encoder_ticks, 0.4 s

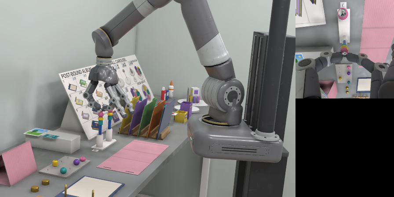R joints -23 21 -51 115 4 63 148, 491 -169 158, 0 0 -100, -91 42 0, 8, tips 0 -17 158, 30 116 163, 0 14 161, -30 114 166. Torso joints 701. Camera 354 1580 580, -2 -98 -21, -100 1 7
1792,2286,1464,3356,2091,2759,3733,8,0,-17,158,30,116,163,0,14,161,-30,114,166,701

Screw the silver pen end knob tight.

1843,2269,1526,3355,2061,2750,3504,16,0,-22,158,30,116,164,0,19,161,-30,112,168,701
